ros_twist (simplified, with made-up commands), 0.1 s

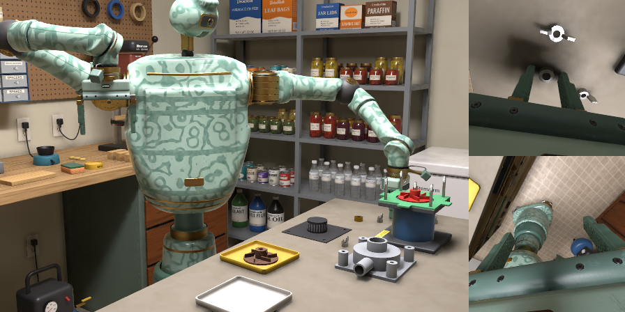R 362 -242 332, 0 0 -100, 0 -100 0, 110. L 224 635 16, -1 -1 -100, 67 -75 0, 38. Base. Camera 1687 -214 493, -96 21 -18, 22 98 0

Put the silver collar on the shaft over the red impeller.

right_twist: {linear: {x: 0.000, y: 0.000, z: 0.000}, angular: {x: 0.00, y: 0.00, z: 0.00}}
right_gripper: {position: 0.110}
left_twist: {linear: {x: 0.000, y: 0.000, z: 0.000}, angular: {x: 0.00, y: 0.00, z: 0.00}}
left_gripper: {position: 0.016}
cmd_vel: {linear: {x: 0.000, y: 0.000}, angular: {z: 0.00}}
